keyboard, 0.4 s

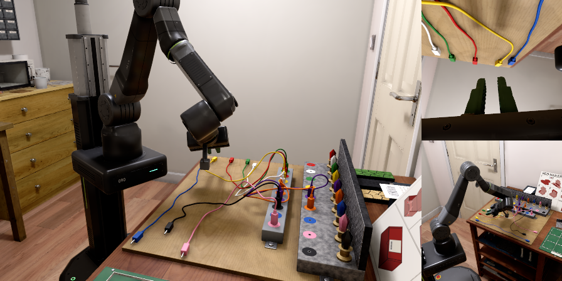R 9 319 928, 16 59 79, -98 17 8, 17. Camera 407, 0 30 95, 100 0 0

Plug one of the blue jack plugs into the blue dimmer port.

> a32 f35 w42 i4 e8 j7
